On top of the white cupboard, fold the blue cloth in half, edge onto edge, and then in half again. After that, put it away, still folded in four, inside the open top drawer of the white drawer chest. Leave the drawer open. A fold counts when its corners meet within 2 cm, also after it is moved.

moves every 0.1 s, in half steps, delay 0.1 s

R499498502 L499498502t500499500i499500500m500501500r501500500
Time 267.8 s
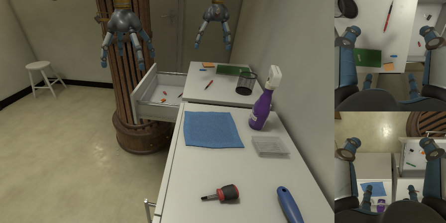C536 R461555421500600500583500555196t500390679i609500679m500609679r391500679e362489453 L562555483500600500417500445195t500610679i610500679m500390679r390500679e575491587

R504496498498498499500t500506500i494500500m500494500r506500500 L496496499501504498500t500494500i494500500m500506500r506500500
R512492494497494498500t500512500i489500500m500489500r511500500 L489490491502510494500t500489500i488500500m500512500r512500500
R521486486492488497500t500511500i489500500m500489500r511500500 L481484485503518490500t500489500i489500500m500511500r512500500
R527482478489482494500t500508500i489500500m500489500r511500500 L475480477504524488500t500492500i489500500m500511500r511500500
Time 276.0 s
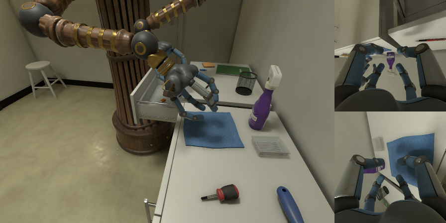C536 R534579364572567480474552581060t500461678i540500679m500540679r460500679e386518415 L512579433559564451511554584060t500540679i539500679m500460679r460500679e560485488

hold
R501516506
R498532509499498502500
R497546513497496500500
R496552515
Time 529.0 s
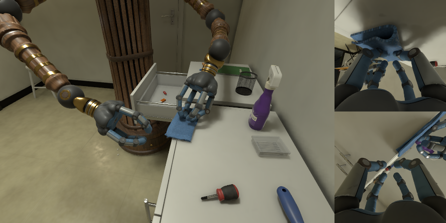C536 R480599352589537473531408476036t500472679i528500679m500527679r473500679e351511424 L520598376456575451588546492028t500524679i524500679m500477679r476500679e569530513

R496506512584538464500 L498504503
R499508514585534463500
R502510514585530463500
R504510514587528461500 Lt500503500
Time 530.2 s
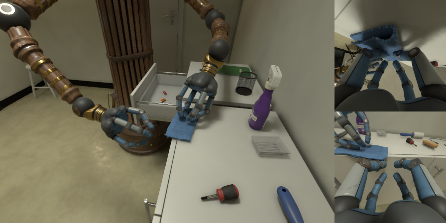C536 R481605359592518464462565434036t500472679i528500679m500527679r473500679e354518426 L520598376456575451588546492028t500524679i524500679m500477679r476500679e569530513

hold
hold
R511498509t500498500i502500500m500502500r498500500 L498500503
R520500516499502502500t500493500i507500500m500508500r492500500 L498494503
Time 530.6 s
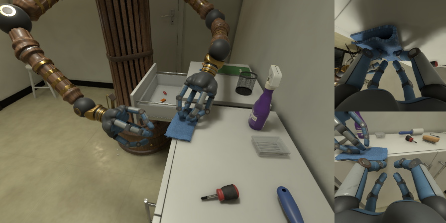C536 R481605359591517463462570439036t500472679i528500679m500527679r473500679e354519426 L520598376456575451588546492028t500524679i524500679m500477679r476500679e569530513

R522502520500504500500t500488500i512500500m500513500r487500500 L499476504i504501502
R521502522500504500500t500489500i512500500m500512500r488500500 L504458508500498500500e514480498
R522500520498504499500t500493500 L520444520500494500500t500500499i500501500e531476512
R524500521 L538440533500490500500t500498499i497500498
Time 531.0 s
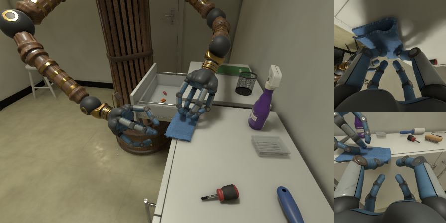C536 R485606362591518461461569440058t500461679i538500679m500538679r462500678e353524429 L520593377457576451588546493030t500526680i527501681m500477679r476500679e571528514

R526500518500504500500 L552444544501486498500
R526500515 L557448547503486500500
R527500508500502500500 L557450547502486501500i499499500
R527500501 L555452546500484500500e540488547
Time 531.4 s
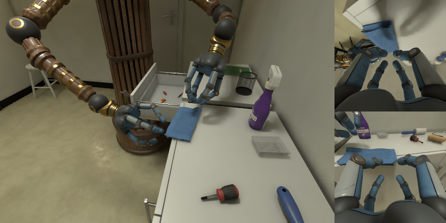C536 R491606366590517459459569441064t500458679i542500679m500542679r458500679e354531433 L531581385462576447589545502028t500524679i525501679m500477679r476500679e582525524

R528500497 L551458542500486500500
R526498493 L543464536502490501500
R523498493 L532472528503492500500
R519498492 L522478520501494498500
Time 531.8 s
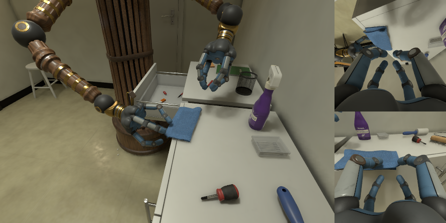C536 R497607364590517459459570441064t500458679i542500679m500542679r458500679e358533432 L542572393468576444588546512028t500524679i524500679m500477679r476500679e590524534

R511498496 L513488513500496500500
hold
R500496503
hold
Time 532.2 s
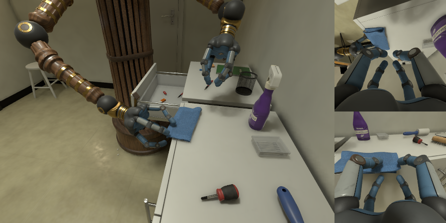C536 R500607363590517459459570441064t500458679i542500679m500542679r458500679e361534431 L546569396470577443588545515028t500524679i524500679m500477679r476500679e592523537

hold
hold
Rt500505500i496500500m500495500r504500500
hold
Rt500505500i496500500m500495500r504500500
